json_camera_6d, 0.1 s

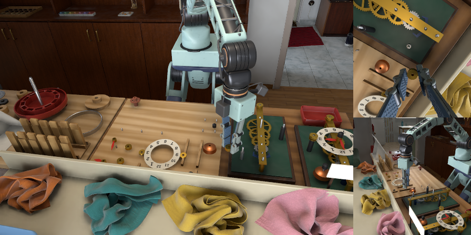R 160 77 807, 6 79 61, 57 48 -67, 24. Base. Camera 681, -6 -79 -61
{"arm": {"position": [0.160, 0.077, 0.807], "rotation": [0.821, -0.387, 0.420, 0.569, 0.480, -0.668], "gripper": 0.024}, "base": [0.000, 0.000, 0.000]}

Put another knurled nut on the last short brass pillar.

{"arm": {"position": [0.198, 0.076, 0.793], "rotation": [0.520, -0.549, 0.655, 0.852, 0.280, -0.441], "gripper": 0.013}, "base": [0.000, 0.000, 0.000]}
